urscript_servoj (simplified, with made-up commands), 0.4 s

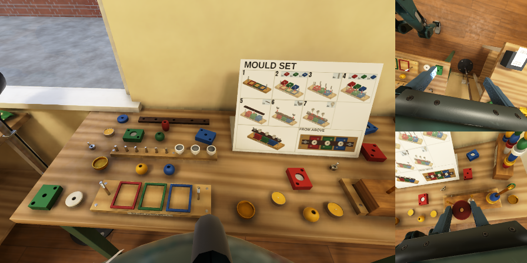R joints 116 117 -94 116 -90 79 -5, 332 -530 229, 55 4 -84, 8 -100 0, 43. L joints 116 10 72 106 62 95 59, 180 565 309, 0 0 -100, 0 100 0, 110. Torso joints 422. Base. Camera 111 4 503, 71 4 -70, 5 -100 0
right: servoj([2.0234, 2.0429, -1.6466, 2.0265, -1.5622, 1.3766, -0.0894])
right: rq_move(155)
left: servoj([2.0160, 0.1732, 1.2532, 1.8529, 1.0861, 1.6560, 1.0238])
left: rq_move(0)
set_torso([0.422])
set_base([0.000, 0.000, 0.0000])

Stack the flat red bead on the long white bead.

right: servoj([2.0329, 2.0388, -1.6655, 1.9194, -1.5542, 1.3688, -0.1859])
right: rq_move(170)
left: servoj([2.0187, 0.1732, 1.2497, 1.8505, 1.0832, 1.6583, 1.0242])
set_torso([0.420])
set_base([0.000, 0.000, -0.0001])
